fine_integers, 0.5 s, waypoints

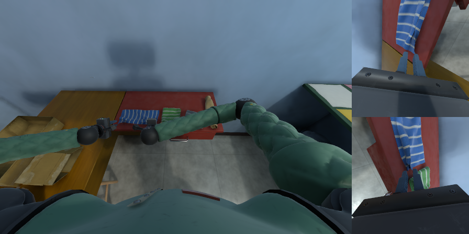R 564 144 816, 77 9 -63, 64 -1 77, 15. L 565 395 816, 77 -10 -63, -63 1 -78, 15. Base. Head 0 52. Camera 135 6 1434, 62 0 -79, 0 -100 0
56378,14422,81629,16888,17523,8944,1484,56549,39508,81562,-16656,17698,-9003,1526,0,0,0,-11,9002

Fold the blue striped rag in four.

56178,14622,83629,17508,17930,8280,1485,56349,39308,83562,-17315,18218,-8237,1526,1,-3,-5,11,8990
